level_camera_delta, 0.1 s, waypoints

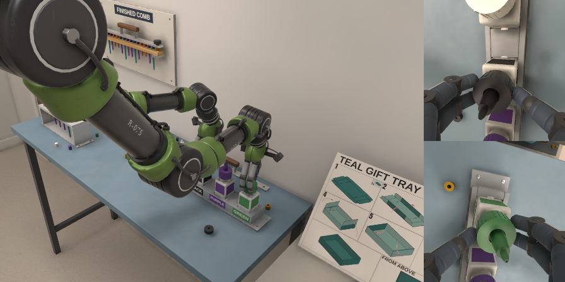R 139 674 897, -8 99 -15, -42 -17 -89, 37, tips 0 -27 145, 12 27 147, -12 26 146. L -9 674 1028, -18 97 -16, 73 24 64, 37, tips 0 28 145, 12 -27 147, -12 -26 147. Base. Camera 804, 1 50 86, 100 -3 0

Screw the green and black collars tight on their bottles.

R500503500500501500486t500504500i500496500m500496499 L500502502500501500485t500496499i500504498m500505499 B500500500
